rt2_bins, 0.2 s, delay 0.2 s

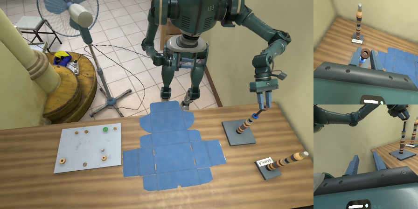R 301 -14 244, 12 99 0, 99 -12 1, 42. L 642 290 311, 74 19 -64, 25 -97 0, 27. Base. Camera 1076 -220 967, -54 0 -84, -3 100 1

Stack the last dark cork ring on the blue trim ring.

0 128 128 128 128 128 128 157 128 128 125 128 128 128 206 128 128 128
